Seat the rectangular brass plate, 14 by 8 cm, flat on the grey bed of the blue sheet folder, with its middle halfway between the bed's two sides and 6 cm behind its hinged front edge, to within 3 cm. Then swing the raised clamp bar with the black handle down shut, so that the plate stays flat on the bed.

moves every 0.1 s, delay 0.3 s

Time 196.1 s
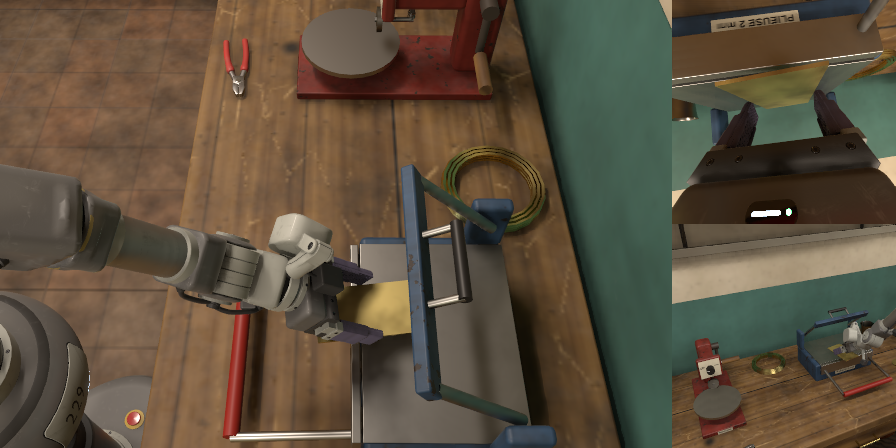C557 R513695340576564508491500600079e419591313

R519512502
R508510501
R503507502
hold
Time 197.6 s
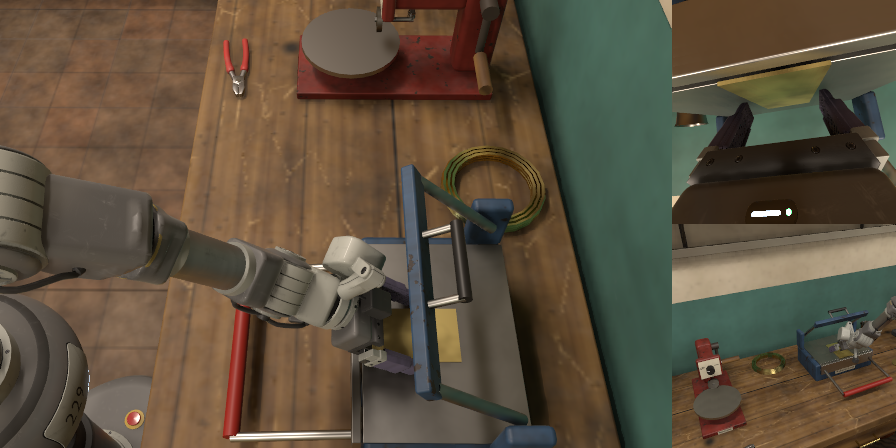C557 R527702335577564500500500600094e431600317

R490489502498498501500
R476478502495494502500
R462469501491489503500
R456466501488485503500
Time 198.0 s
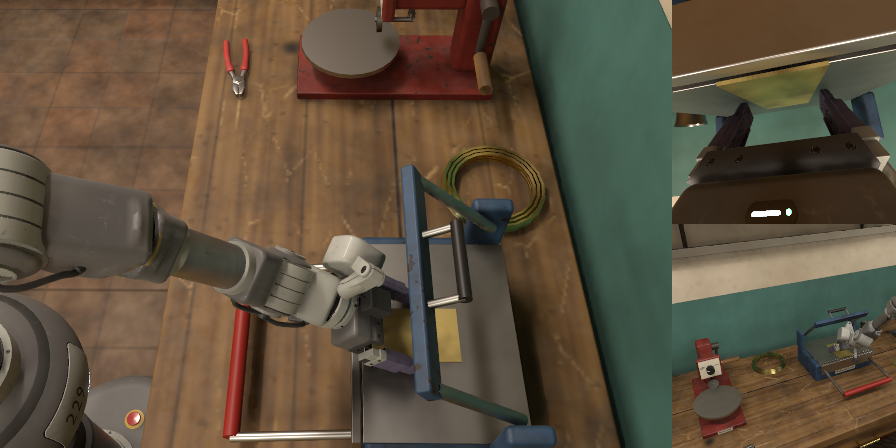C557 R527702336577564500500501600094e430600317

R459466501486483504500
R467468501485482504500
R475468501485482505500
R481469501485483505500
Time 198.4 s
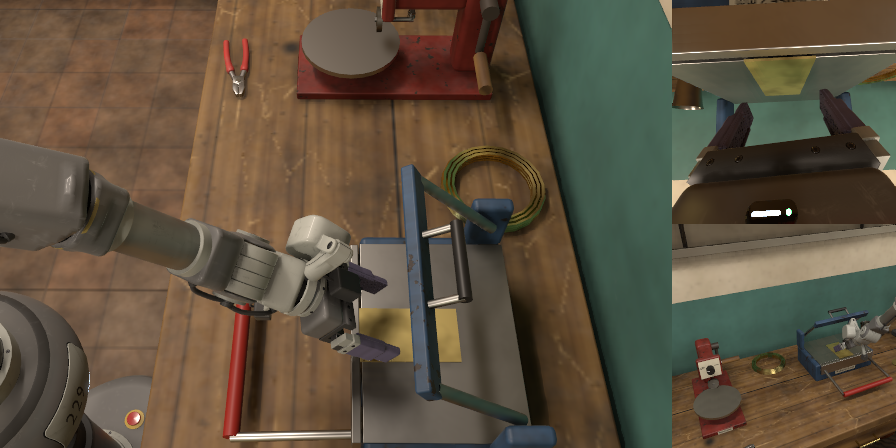C557 R515692337575566503487511599094e419591319

R486469501485483505500
R489470501485483505500
R492470500485482505500
R493471499485482504500
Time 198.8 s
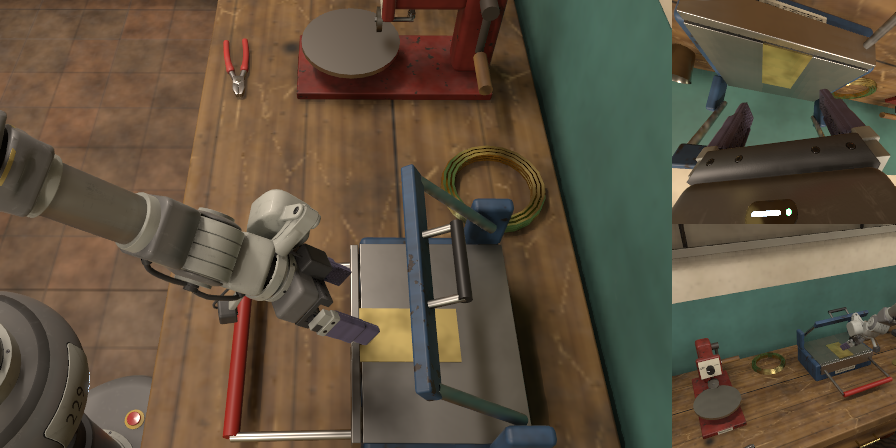C557 R506681337571571506466527590094e405582323

R495471499486483504500
R497472499486483504500
R499472500485483504500
R501473500485483504500
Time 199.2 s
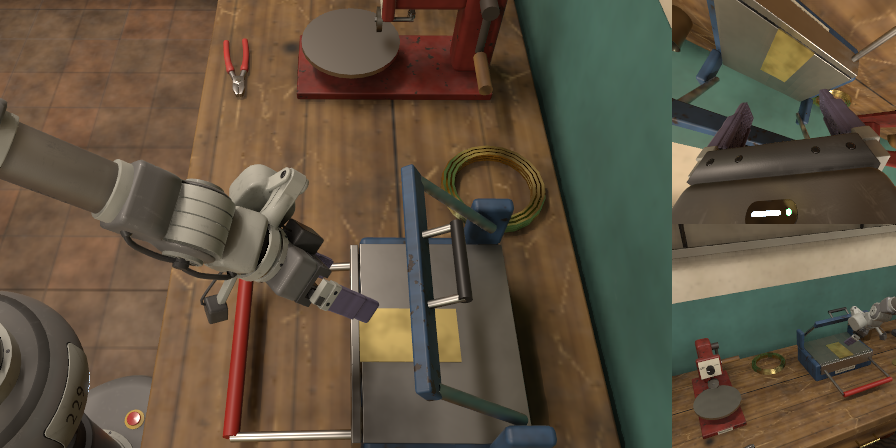C557 R503670337566575507446540574094e396578330

R503473500485483504500
R506473499486483505500
R509473499486483505500
R512474499486483504500
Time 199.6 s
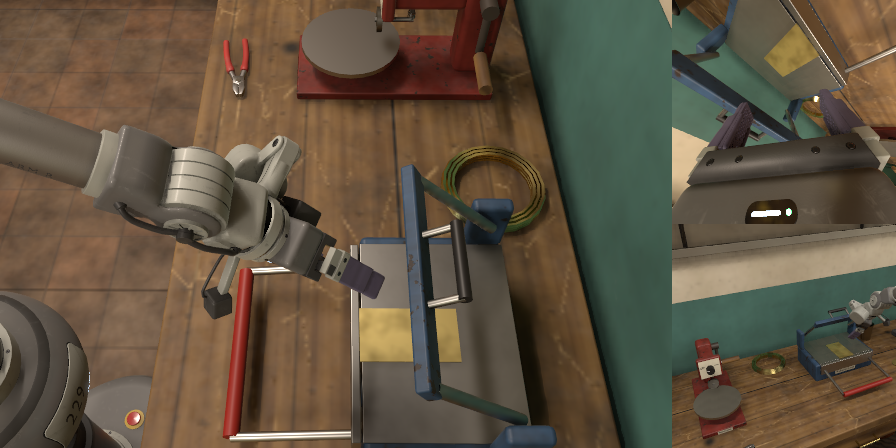C557 R502661337560579507431548553094e391577330

R516474500485483504500
R519476499486484504500
R523479499487485504500
R522483499489487503500e521508507
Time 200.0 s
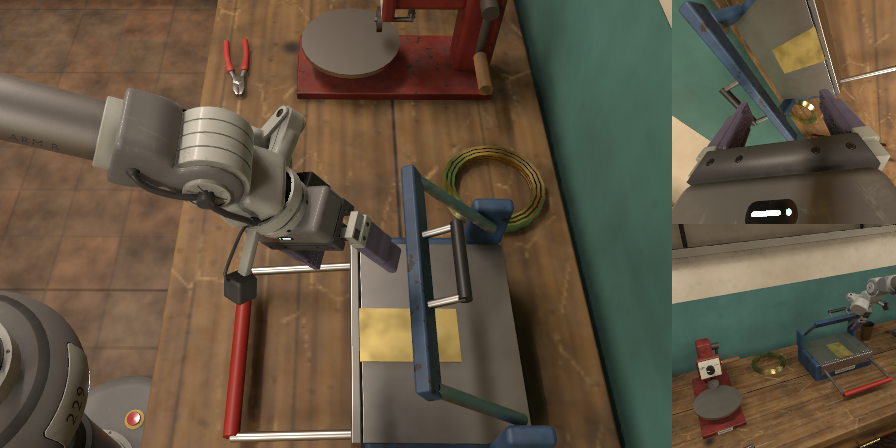C557 R506651337555583505419552529094e392577330

R518487500491490502500e517507507
R511491500495493501500e511505505
hold
R502498499
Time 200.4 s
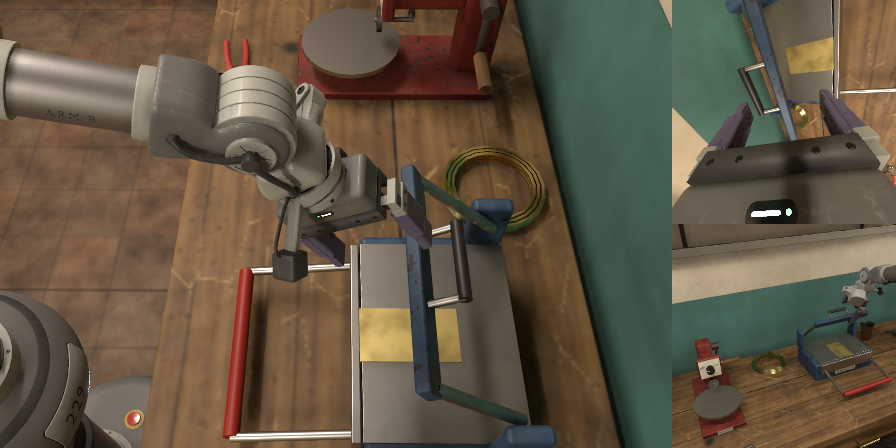C557 R513644336550586501414550506094e399580332

hold
hold
hold
R510500500499500500460
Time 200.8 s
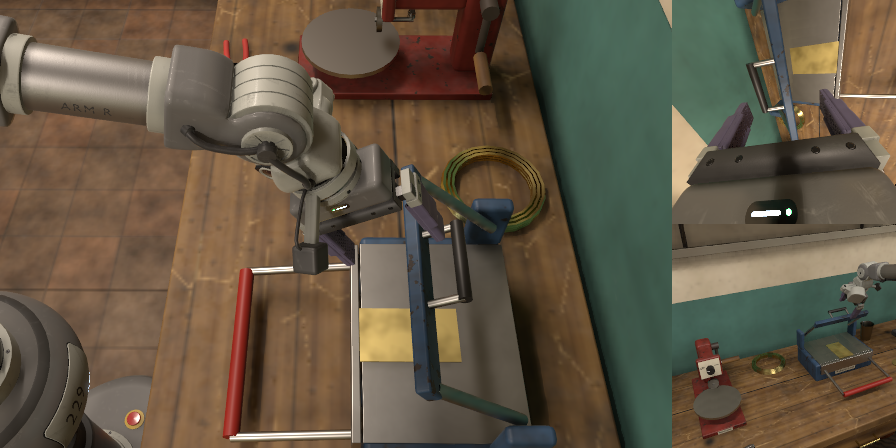C557 R515643336550587501413550500094e402581333

R521502500499500500460
R533505500500500500460
R539509499
R536513499500500499460
R531518500500500499480
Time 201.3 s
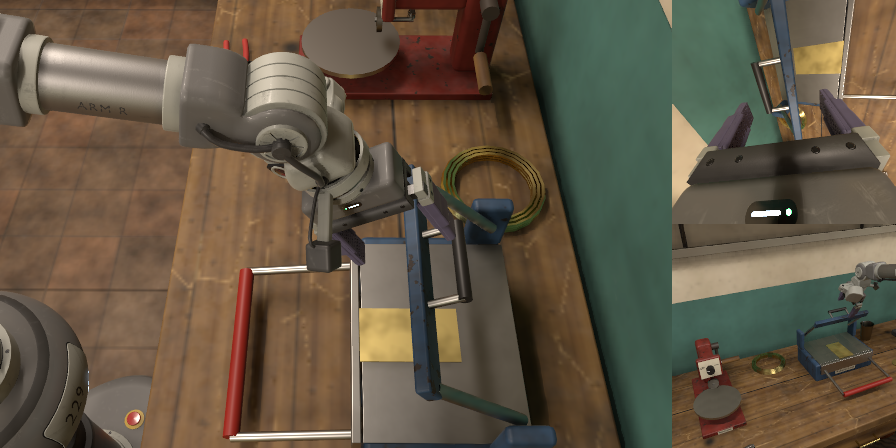C557 R519643336549587500413549500086e405582334

R523521501
R517522500
R513520499
R510517500
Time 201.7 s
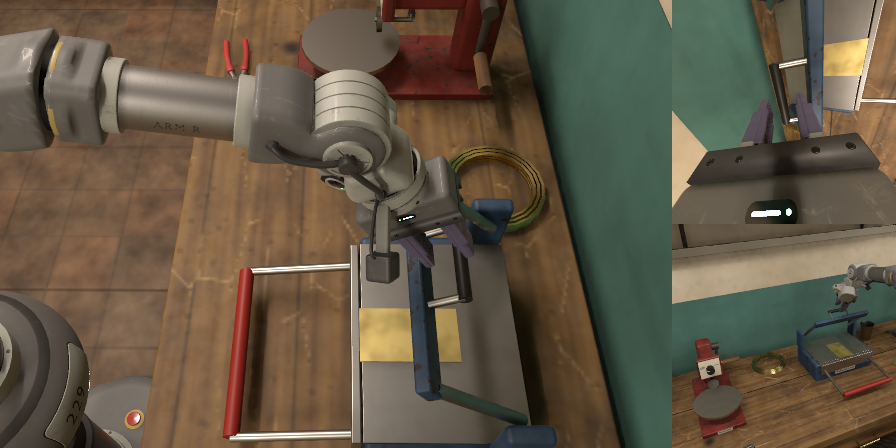C557 R532648336549587500413549500034e417589335

R506510500
R502505501
hold
hold
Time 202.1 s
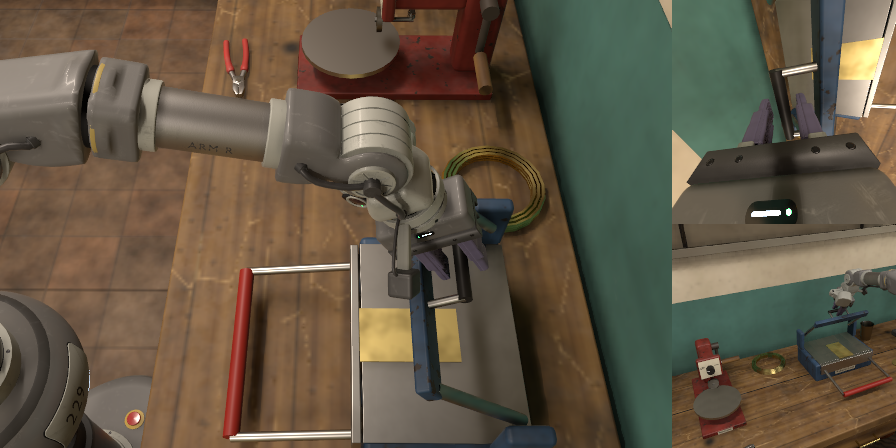C557 R536655336550587500413550500034e423594335

hold
R500500500500500500466
hold
hold
hold
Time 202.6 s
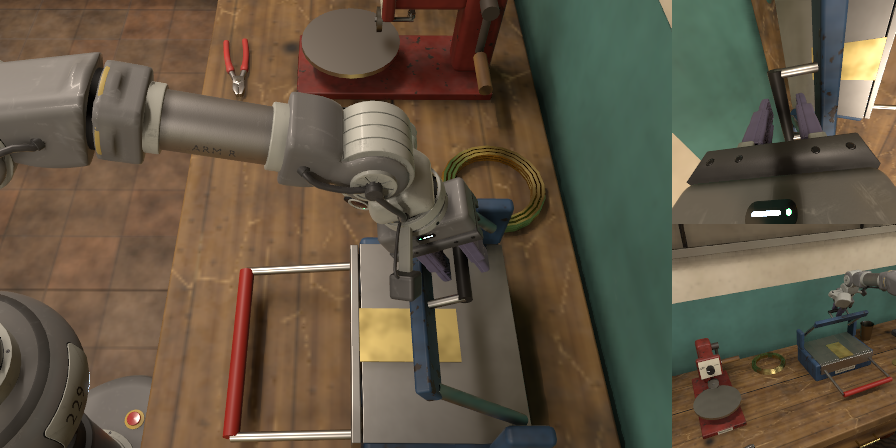C557 R537656336550587500413550500034e423594335

hold
hold
R498500500
R491505500500500499500
R481512500500500498500
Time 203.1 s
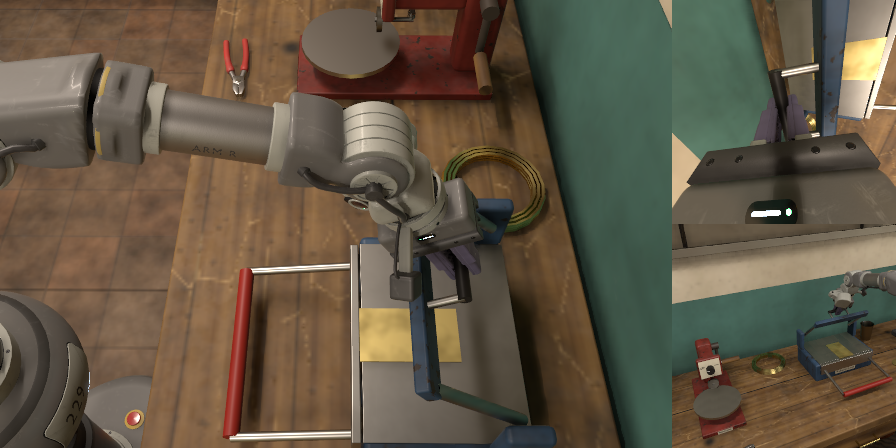C557 R537656336550587500413550500015e423594335

R470522500500500497500
R463532500500500498500
R463539500500500499500
R467542500500500499500
R473544500500500498500
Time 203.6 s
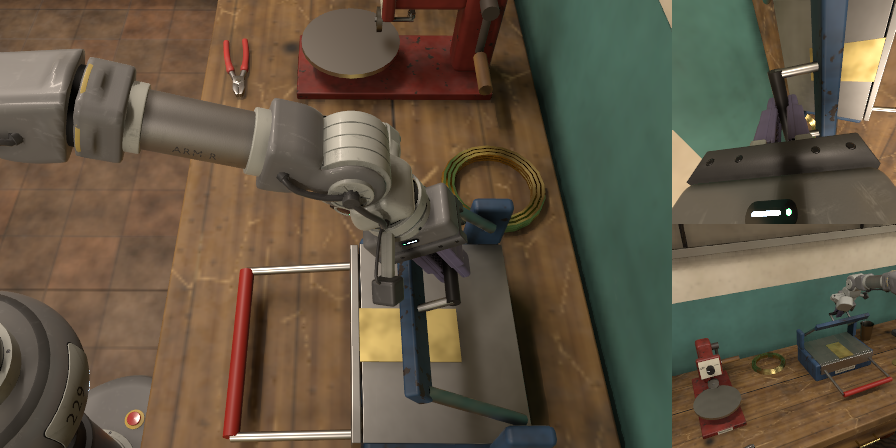C557 R532658336554584500416554500015e418590335

R478545500500500498500
R484540499499500498500
R489534499500500498500
R493528499
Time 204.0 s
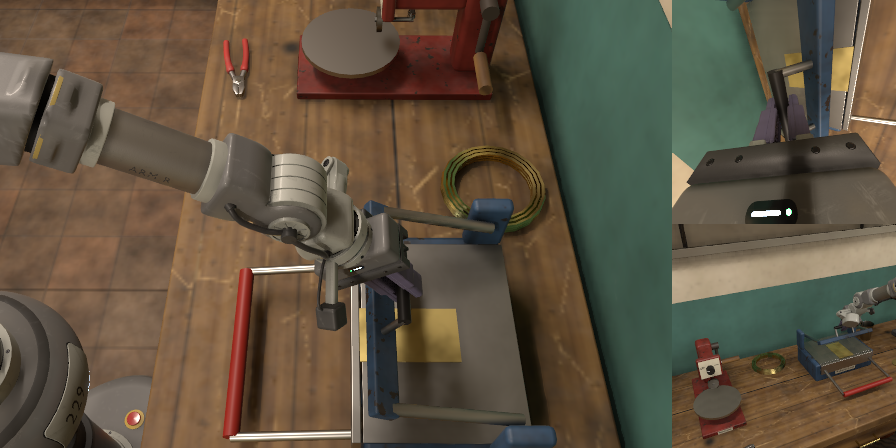C557 R521672336558582500418558501016e412586335

R495524499500500499500
R497519499500500499500
R498516500
R498512499499500501500
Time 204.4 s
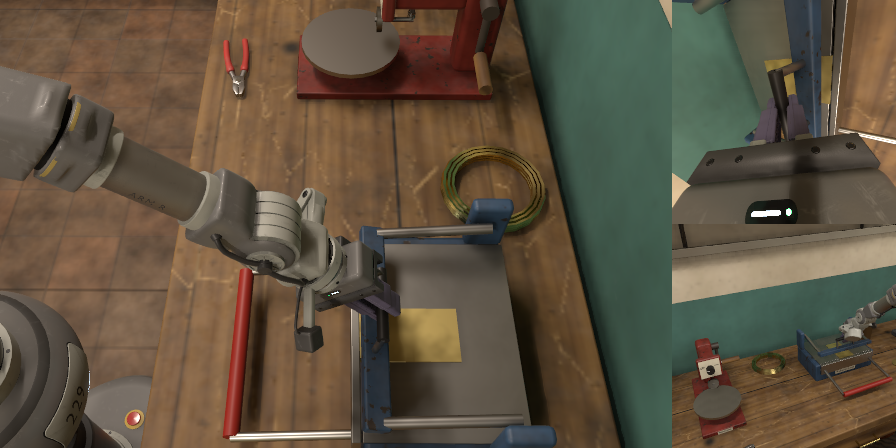C557 R516685336560580500420560500014e414587335

R499511499
R499507499
hold
hold
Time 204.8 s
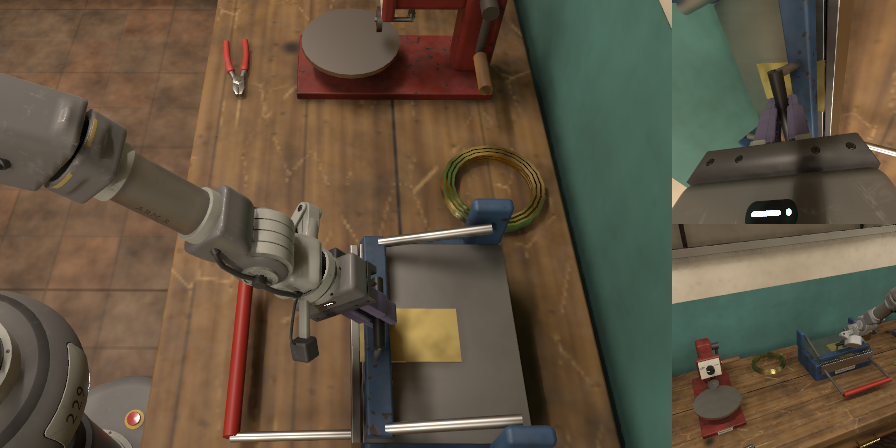C557 R516691336563578500422563500015e416589335

R499503499500500502540
R499503499500500502540
R499503499500500502540
R499503499500500502540
R500499500500500501540
